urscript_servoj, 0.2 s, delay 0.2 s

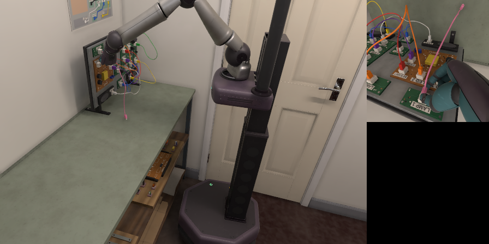R joints -21 47 -7 77 -59 48 -84, 712 -1 1206, 73 -69 -4, -9 -4 -99, 0, tips 14 36 124, 16 57 125, 7 45 63, -11 43 56, -22 42 51. Torso joints 866. Base. Camera 120 1258 1667, 11 -84 -53, -98 -17 7
servoj([-0.3693, 0.8158, -0.1264, 1.3510, -1.0304, 0.8369, -1.4585])
rq_move(254)
set_thumb([0.014, 0.036, 0.124])
set_index([0.016, 0.057, 0.125])
set_middle([0.007, 0.045, 0.063])
set_ring([-0.011, 0.043, 0.056])
set_little([-0.022, 0.042, 0.051])
set_torso([0.866])
set_base([0.000, 0.000, 0.0000])

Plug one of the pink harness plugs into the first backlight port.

servoj([-0.3213, 0.7904, -0.0936, 1.3600, -1.0023, 0.7762, -1.5135])
rq_move(255)
set_thumb([0.017, 0.063, 0.112])
set_index([0.021, 0.032, 0.113])
set_ring([-0.011, 0.044, 0.055])
set_little([-0.021, 0.041, 0.052])
set_base([0.000, 0.000, 0.0003])
